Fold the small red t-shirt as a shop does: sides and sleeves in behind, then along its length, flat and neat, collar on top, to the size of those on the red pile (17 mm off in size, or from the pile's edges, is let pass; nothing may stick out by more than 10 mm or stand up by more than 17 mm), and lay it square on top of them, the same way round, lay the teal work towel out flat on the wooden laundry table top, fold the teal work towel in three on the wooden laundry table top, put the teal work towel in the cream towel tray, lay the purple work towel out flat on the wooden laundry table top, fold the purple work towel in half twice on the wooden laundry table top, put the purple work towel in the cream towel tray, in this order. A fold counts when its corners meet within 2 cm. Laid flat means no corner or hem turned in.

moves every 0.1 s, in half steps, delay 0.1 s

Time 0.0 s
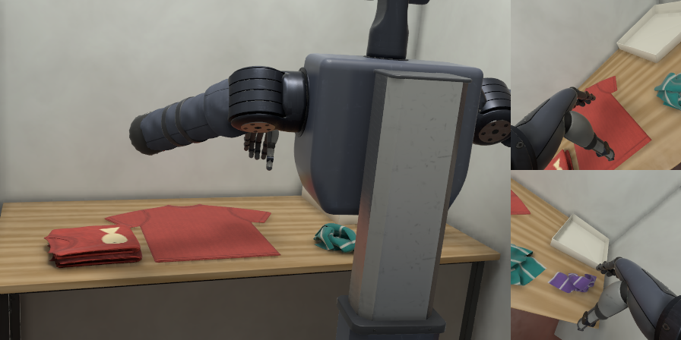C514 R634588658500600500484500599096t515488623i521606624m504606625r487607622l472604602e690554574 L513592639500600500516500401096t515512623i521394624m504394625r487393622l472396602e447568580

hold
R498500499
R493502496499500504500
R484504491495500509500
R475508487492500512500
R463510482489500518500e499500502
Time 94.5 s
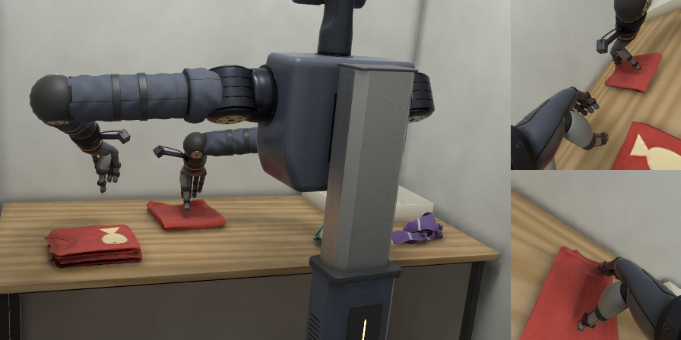C514 R459640688500600501486499599096t515488623i521606624m504606625r487607621l473602604e542577660 L411615640503599516481516403049t515485625i521421626m504421626r487420622l472418609e410545535

R501530498 L504500485502502499500
R500526500 L504500493
R500522500
R500516500
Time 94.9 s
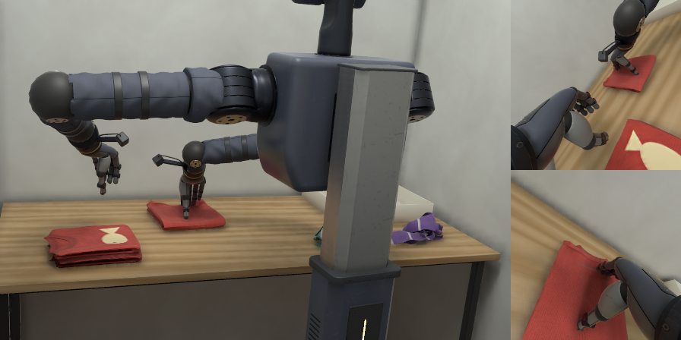C514 R458646688500600501487499599096t515488623i521606624m504606625r487607621l473602604e541579658 L412615638503598517480518404049t515485625i521421626m504421626r487420622l472418609e410544533

R500512500 L500500500
R500508500
R500506500
R502504501
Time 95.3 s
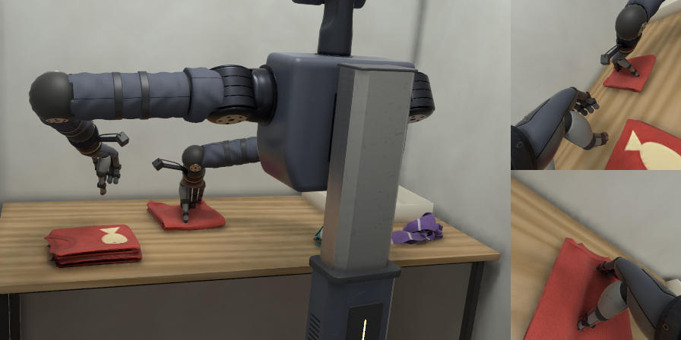C514 R458648688500600501487499599096t515488623i521606624m504606625r487607621l473602604e541580657 L412615638504598517480518404049t515485625i521421626m504421626r487420622l472418609e410544533

R502504501
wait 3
R500502500
Rm501501500
R502504501500498500500t500501500
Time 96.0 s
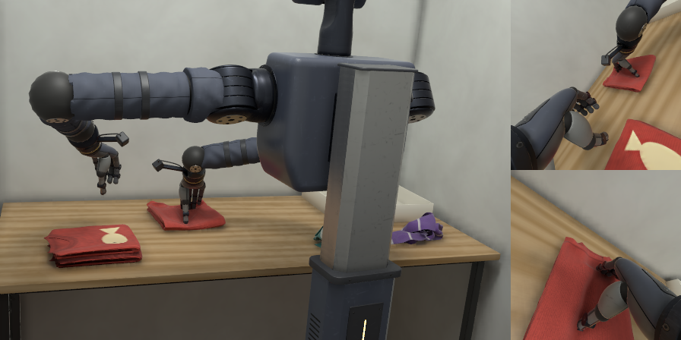C514 R458649688500600501487499599096t515487623i521606624m504606625r487607621l473602604e540580657 L412615638504598517480518404049t515485625i521421626m504421626r487420622l472418609e410544533

R502504499500496500500
R503502497500494500500
R506502493498490499500t499500500
R508502492498486499500
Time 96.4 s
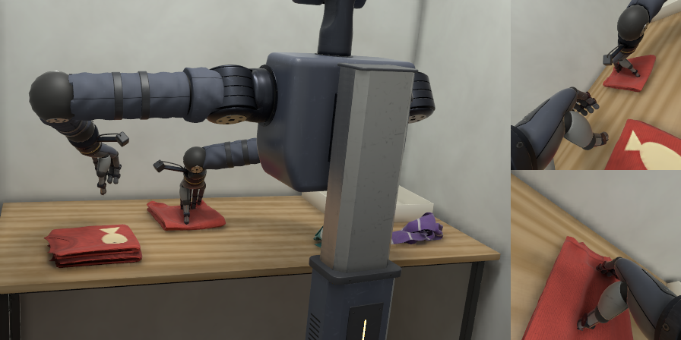C514 R459649687500600501482499598096t516488623i521606624m504607625r488607621l473602603e542581658 L412615638504598517480518404049t515485625i521421626m504421626r487420622l472418609e410544533

R509502490500482500500m500499500
R510502486499480502500t499500499e527500524
R511502484498478501500
R512502487498478499500t500500499
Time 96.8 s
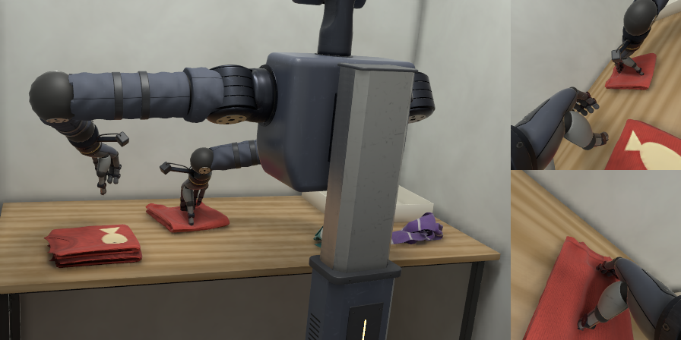C514 R461649685500600501471499596096t515489623i521606624m504607625r488607621l473602603e547581661 L412615638504598517480518404049t515485625i521421626m504421626r487420622l472418609e410544533

R512502487500478500500t500501500m499498501
R512502487500478500500t500502501
R510502486498478499500t500503501
R512500487498478499500
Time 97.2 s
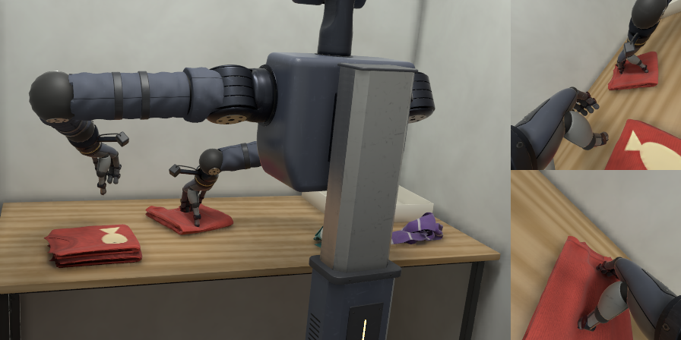C514 R463649682500600501454499589096t516491623i521606624m503608625r487607621l472602603e554582666 L412615638504598517480518404049t515485625i521421626m504421626r487420622l472418609e410544533

R510502486500478500500m501497500
R512502487500478500500
R512502487498478499500m501497500
R512502487498478499500t499500500
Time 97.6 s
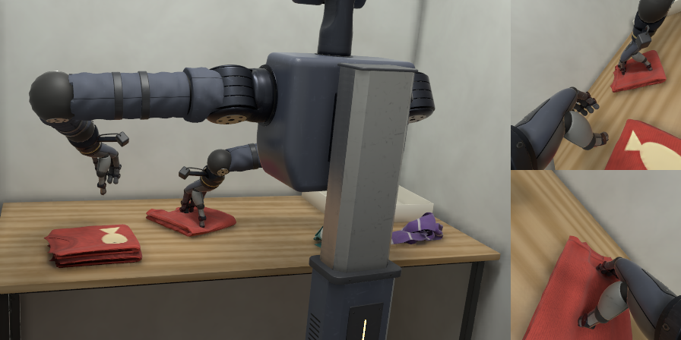C514 R465649679499600501442498581096t516492623i521606624m504607625r488607621l472603603e558582669 L412615638504598517480518404049t515485625i521421626m504421626r487420622l472418609e410544533

R510502486498478499500
R510502486500478500500e519490515
R512502487500478500500m500498501
R512502487498478499500
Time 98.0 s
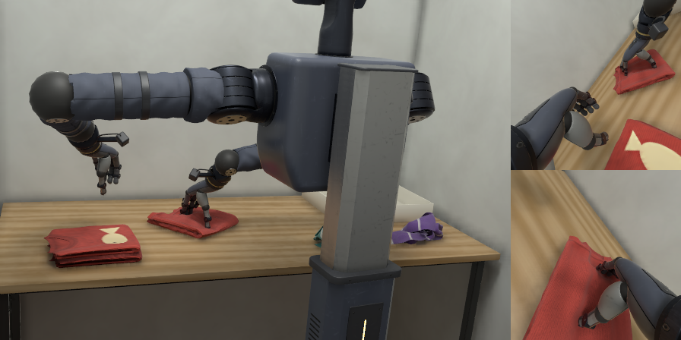C514 R468649677499600502430498571096t515492623i521606624m504606625r488607621l472603603e562581671 L412615638504598517480518404049t515485625i521421626m504421626r487420622l472418609e410545533

R512502487498478499500
R512502487500478500500
R512502487501478498500
R510502486499480498500m501498501
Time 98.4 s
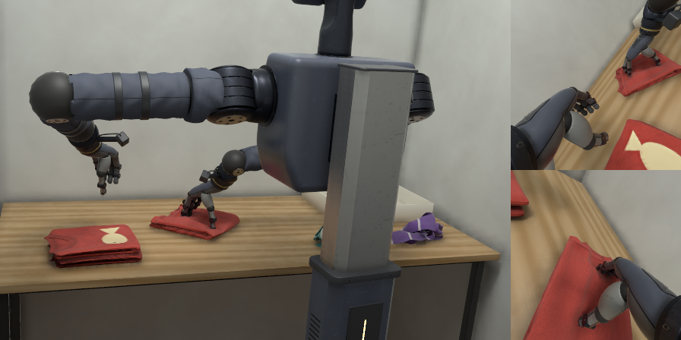C514 R470649673499600501418499557096t515492623i521606624m504606625r488607621l472603603e567579674 L412615638504598517480518404049t515485625i521421626m504421626r487420622l472418609e410545533

R509502488498482499500
R509502490498484499500
R506502491500488500500m501498500
R504502495500492500500
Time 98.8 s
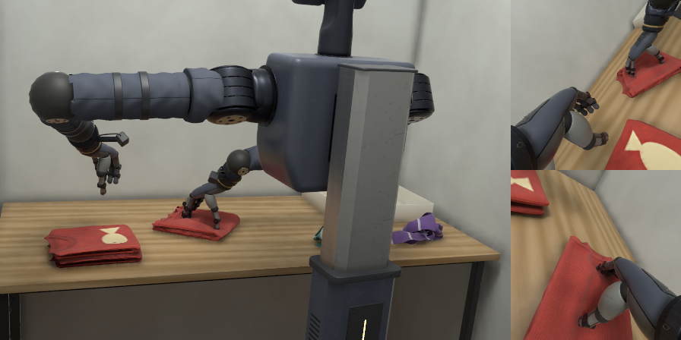C514 R472649671499600501412499548096t515492623i521606624m504606626r488607621l472603603e570578676 L412615638504598517480518404049t515485625i521421626m504421626r487420622l472418609e410545533

R503502497498494499500i501500500
Rt501500500m500499500
hold
hold
hold
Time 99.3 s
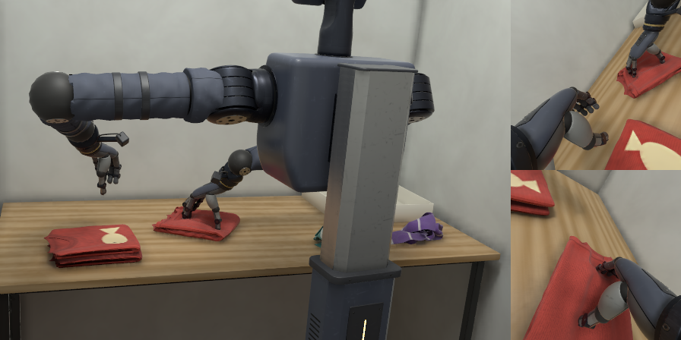C514 R472649671499600500411499546096t516492623i522605624m504606625r488607621l472604603e570578676 L412615638504598517480518404049t515485625i521421626m504421626r487420622l472418609e410545533

Rm500499500
hold
Ri500501499
hold
Ri499502499
hold
Ri500504498m501500500
Ri500504498
Ri500505498
hold
Ri501505498
Rm500500501
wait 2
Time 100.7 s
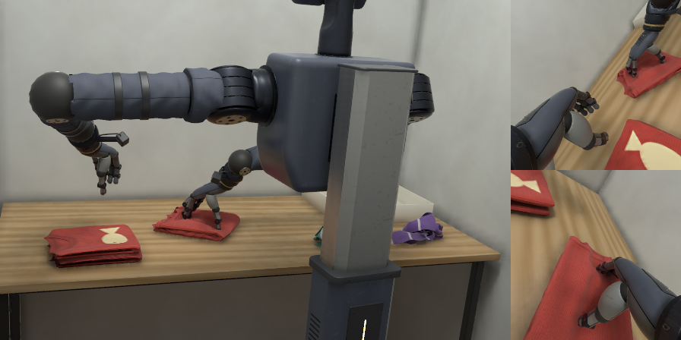C514 R472649671499600500411499546096t516492623i521606624m504607626r488607621l472604603e570578676 L412615638504598517480518404049t515485625i521421626m504421626r487420622l472418609e410545533

Rm500499500
hold
hold
Ri500504498
hold
hold
Rt499500500
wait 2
R501502498
R502502499500498500500
R503502497500494500500
R505502495500494500500t501500500i500505498m500499500
R505502495501492498500i500505497
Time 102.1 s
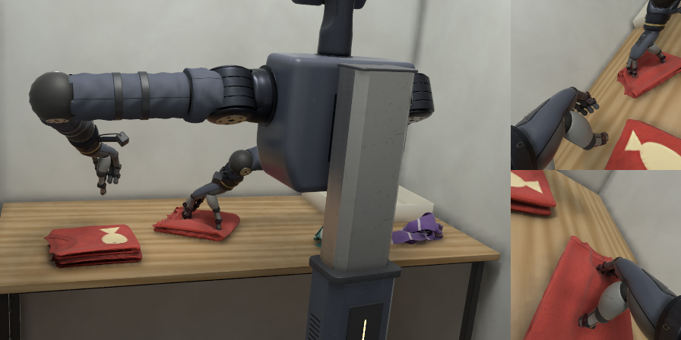C514 R472649670499600501410499543096t515493623i521606624m504607625r488607621l472604603e571577676 L412615638504598517480518404049t515485625i521421626m504421626r487420622l472418609e410545533

R508502494501490498500i501505497
R508500492500488500500i501502499
R509502490498486499500t500499500i500499500e506488508
R511502491498486499500e506484508
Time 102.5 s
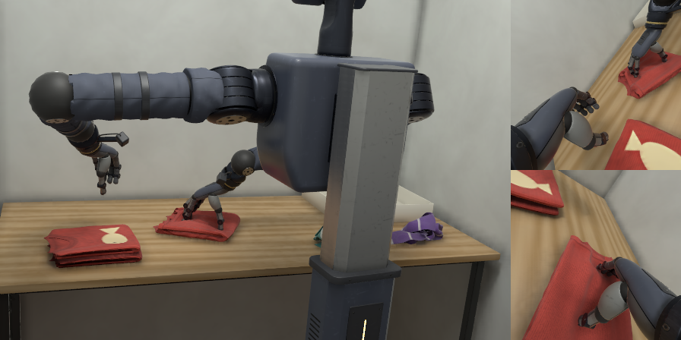C514 R474649669499600501407499536096t516493623i521606624m504607625r488607621l472604603e572576678 L412615638504598517480518404049t515485625i521421626m504421626r487420622l472418609e410545533

R513500491500484500500
R514502487500482500500
R514502487500480500500m501499500
R514502485500478500500i501504499
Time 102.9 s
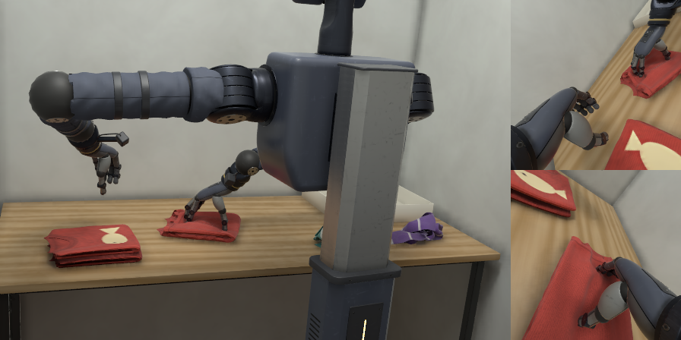C514 R476649667499600501404499526096t516492623i521603625m504606625r488607621l472604603e574574679 L412615638504598517480518404049t515485625i521421626m504421626r487420622l472418609e410544533

R516502486499478498500
R514500485499478498500i501504499
R514502485500478500500i500503499
R514500485500478500500
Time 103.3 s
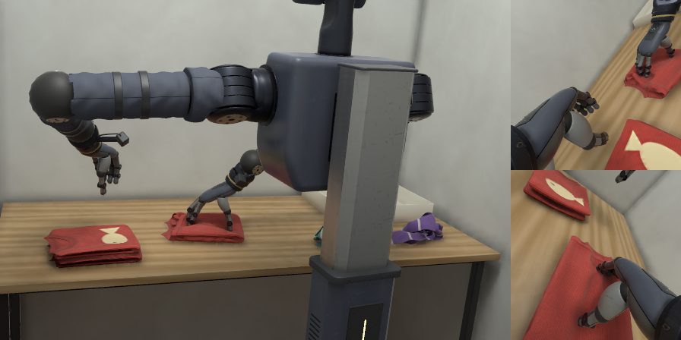C514 R480649663499600501400499508096t516492623i521607624m504606625r488607621l472604603e576569681 L412615638504598517480518404049t515485625i521421626m504421626r487420622l472418609e410544533

R517500484500478500500i500499500m500499501
R516502486498478499500
R516502486498478499500
R514500485501478498500
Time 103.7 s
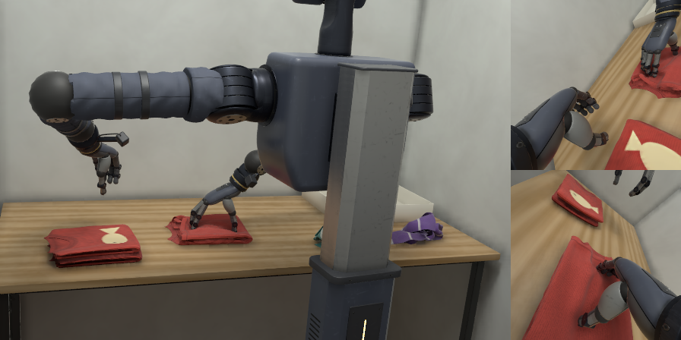C514 R483649660499600500400499492096t516492623i521606624m504606625r488607621l472604603e576565683 L412615638504598517480518404049t515485625i521421626m504421626r487420622l472418609e410544533

R514502485501478498500t499500500e486466507
R515502483500476500500
R515502483498476499500m501499500
R515502483499478498500
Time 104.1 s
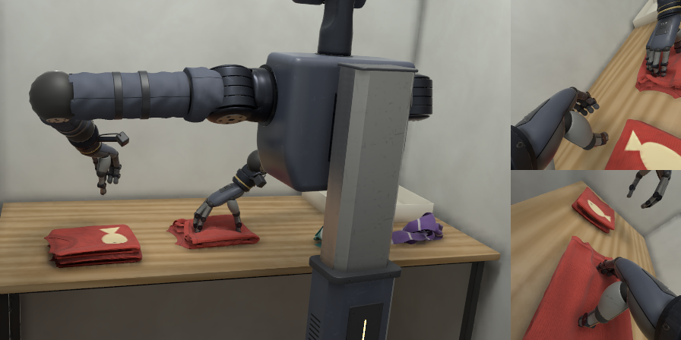C514 R486649658499600501403499477096t515492623i521606624m504606626r488607621l472604603e575560684 L412615638504598517480518404049t515485625i521421626m504421626r487420622l472418609e410544533

R514502485501480498500t501500500e499492502
R514502485500478500500e510510501
R517502484498476499500
R517500484499478498500
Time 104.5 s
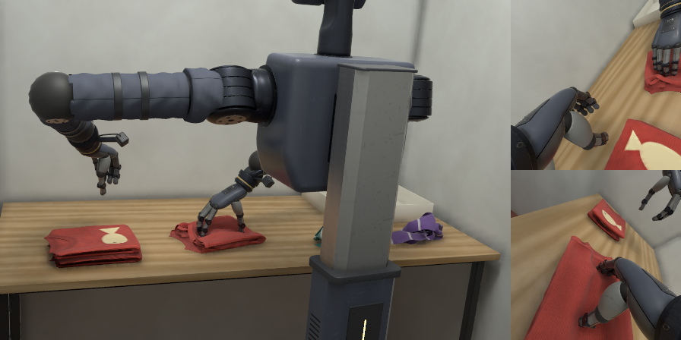C514 R489649654499600500408499460096t515492623i521606624m504606625r488607621l472604603e574557684 L412615638504598517480518404049t515485625i521421626m504421626r487420622l472418609e410544533

R515500483501478498500
R515502483500478500500
R515502483500478500500
R515502483501478498500t501500500
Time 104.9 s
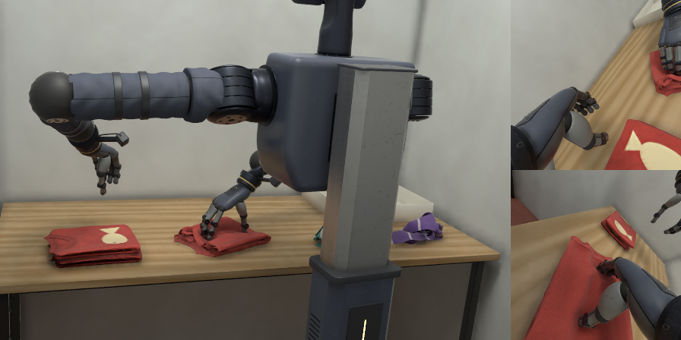C514 R492649651499600500416499445096t515492623i521606624m504606625r488607621l472604603e577560684 L412615638504598517480518404049t515485625i521421626m504421626r487420622l472418609e410544533

R514502485501476498500
R514502485498476499500
R515502483498478499500
R514502485501478498500
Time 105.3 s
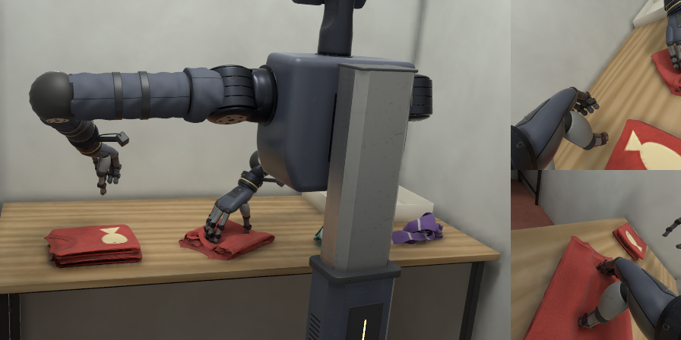C514 R495649647499600500427499432096t516492623i521606624m504606625r488607621l472604603e579563683 L412615638504598517480518404049t515485625i521421626m504421626r487420622l472418609e410545533

R514502485501478498500
R514502485501478498500t501500500e496502499
R514502485501478498500m501500500
R514502485501478498500m500501500
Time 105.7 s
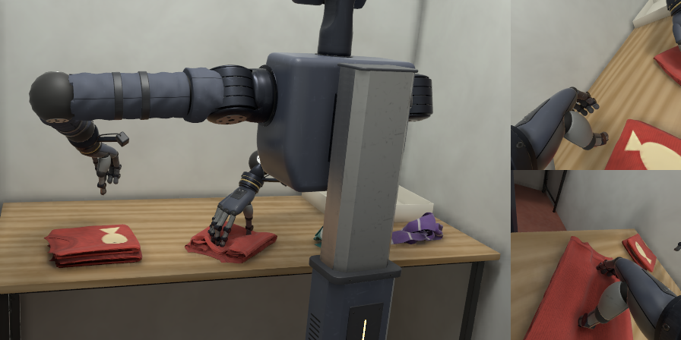C514 R498649644499600500437499422096t516492623i521606624m504606625r488607621l472604603e578564683 L412615638504598517480517404049t515485625i521421626m504421626r487420622l472418609e410545533

R515502483500478500500
R517502484500478500500
R516502486501478498500
R514502485501478498500i500499501
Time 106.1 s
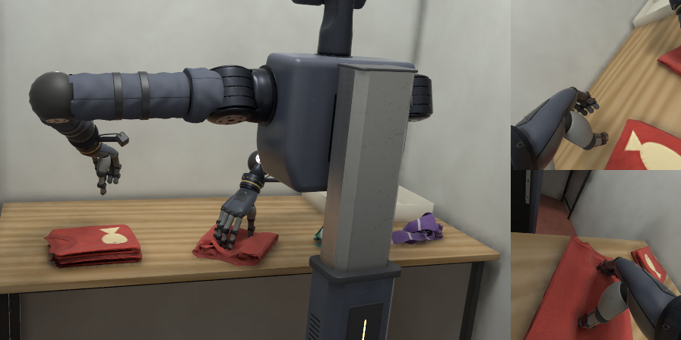C514 R501649641499600500453499412096t516492623i521606624m504607625r488607621l472604603e578566683 L412615638504598517480518404049t515485625i521421626m504421626r487420622l472418609e410545533

R512502485501478498500m501500500
R512502485501476498500
R514502485501476498500m501499500e486498498
R515502483500478500500t499500500
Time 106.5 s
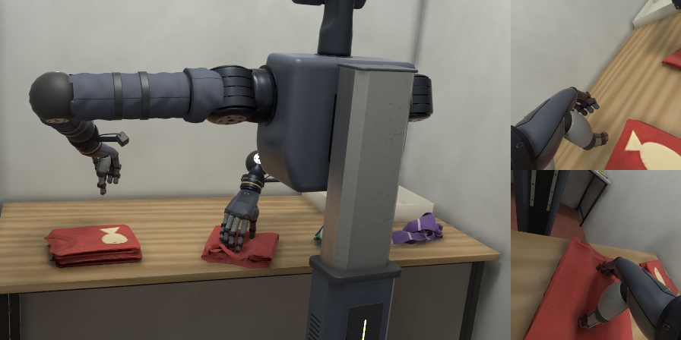C514 R504649638499600500466500406096t516492623i521606624m504607625r488607621l472604603e577567682 L412615638504598517480518404049t515485625i521421626m504421626r487420622l472418609e410545533

R514502485500478500500
R514502485501480498500
R512502487502482499500
R511502489502482499500
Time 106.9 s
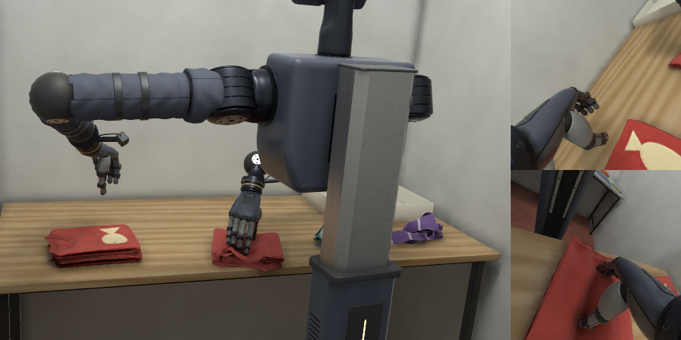C514 R507649634500600499483499401096t515491623i521606624m504606625r488607621l472604603e575567682 L412615638504598517480517404049t515485625i521421626m504421626r487420622l472418609e410545533

R509502490501484498500i499500500
R509502490501486498500
R508502492502488501500t501501500m500501501
R508502494502488501500
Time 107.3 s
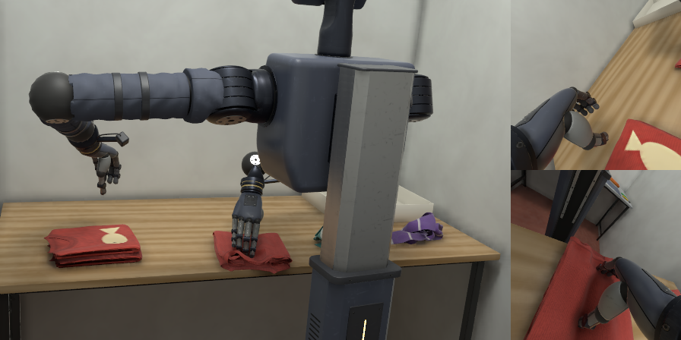C514 R509649632500600499494499400096t515491623i520606624m504606625r488607621l472604603e573567681 L412615638504598517480518404049t515485625i521421626m504421626r487420622l472418609e410545533

R505502495501492498500
R504502495501494498500i501500500
R503502497502494499500
hold
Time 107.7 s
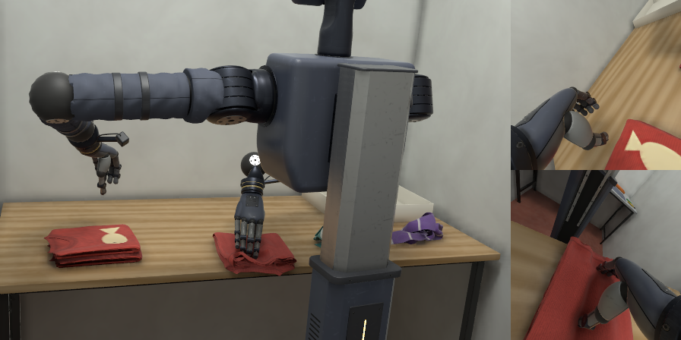C514 R510649631500600499500499400096t516492623i521605624m504606626r488607621l472604603e572567681 L412615638504598517480518404049t515485625i521421626m504421626r487420622l472418609e410545533

Rm501500499
hold
hold
R500502500i500502499
Rt500501500
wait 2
Ri501504499
hold
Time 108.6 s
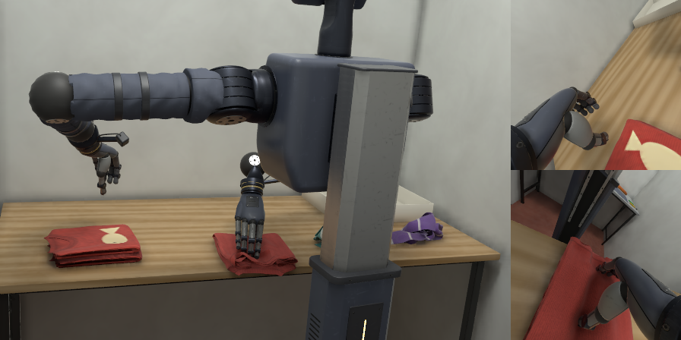C514 R510649630500600500501500400096t516492623i521604625m504606625r488607621l472604603e572567681 L412615638504598517480518404049t515485625i521421626m504421626r487420622l472418609e410545533

Ri501504499m500501501
Rt499500500
Ri499500500
Ri499499500
hold
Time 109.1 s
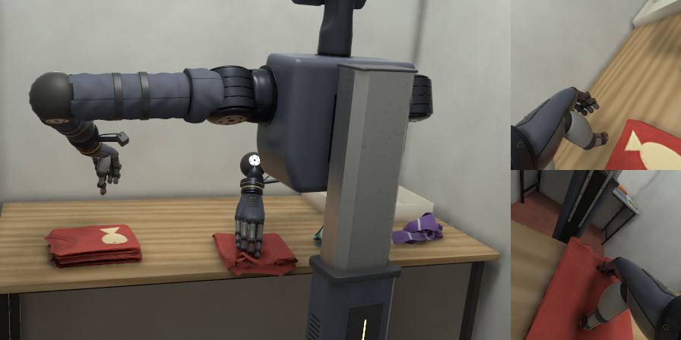C514 R510649630500600500501500400096t515492623i521607624m504606626r488607621l472604603e572567681 L412615638504598517480518404049t515485625i521421626m504421626r487420622l472418609e410545533

hold
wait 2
Ri500499501m501500500
hold
Rm501500499
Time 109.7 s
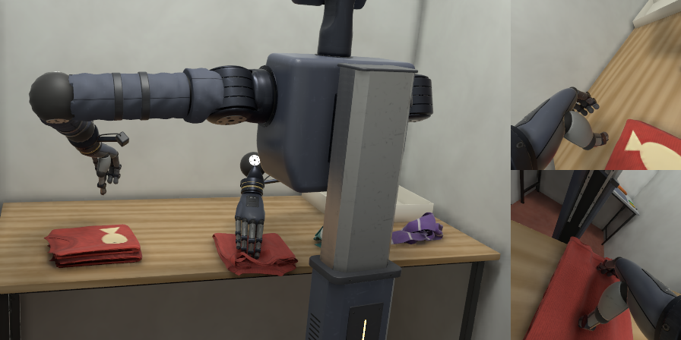C514 R510649630500600500501500400096t515491623i521607624m504606626r488607621l472604603e572567681 L412615638504598517480518404049t515485625i521421626m504421626r487420622l472418609e410545533

hold
Rt500501500
hold
hold
hold
Rr500500501
Rm500500501
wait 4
R502502499500498500500
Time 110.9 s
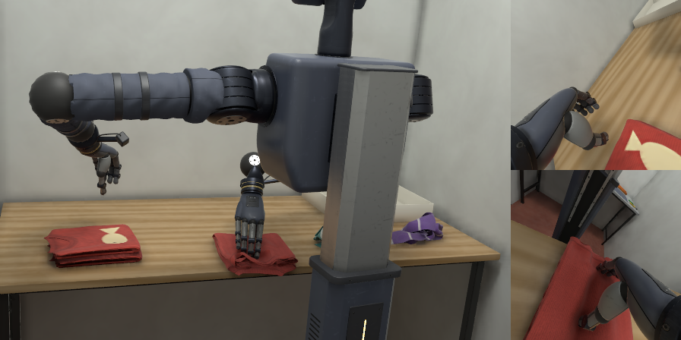C514 R510649630500600500501500400096t515492623i521606624m504606625r488607622l472604603e572567681 L412615638504598517480518404049t515485625i521421626m504421626r487420622l472418609e410545533

R504502495t501500500r500499499
R505502489502498501500i501499500e494494500
R506502485502496501500
R506502485500494500500
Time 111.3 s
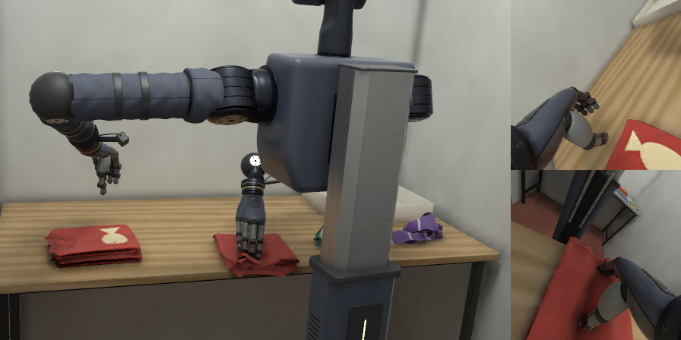C514 R511649629500600500503500400096t516492622i522605624m504606626r488606621l472604603e571567681 L412615638504598517480517404049t515485625i521421626m504421626r487420622l472418609e410545533

R506502485r500501500
R507502483502496499500
R507502483502496499500t500500501i499500500
R506502485500496500500m500502500
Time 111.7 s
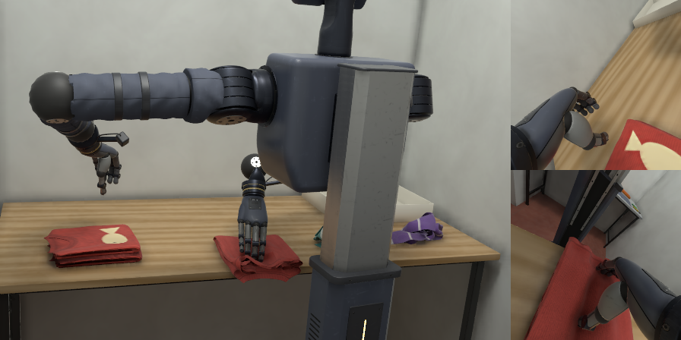C514 R512649626500600500506500400096t516492622i522605624m504606626r488607621l472604603e571567681 L412615638504598517480517404049t515485625i521421626m504421626r487420622l472418609e410545533

R506502485500496500500
R504502486502496501500
R503502490502496501500t499501500
hold
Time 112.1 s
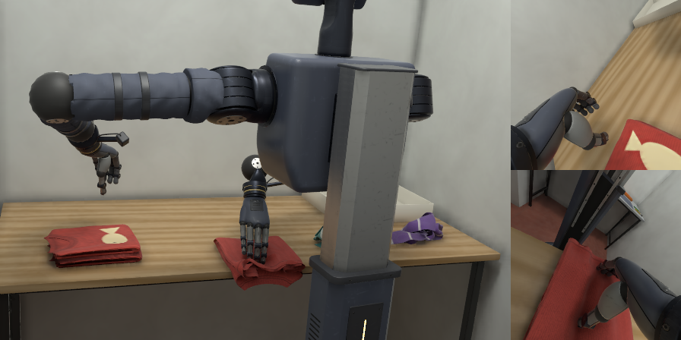C514 R513649623500600500509500400096t516491623i521606624m504606626r487607621l472604603e570567680 L412615638504598517480517404049t515485625i521421626m504421626r487420622l472418609e410545533

hold
hold
R501498498t500511502i500487501m500492499r500490500l500493504
R501492498i500484502m500488500r500487500l500490505
R500484500t500509501m500488500r500487500l500490505
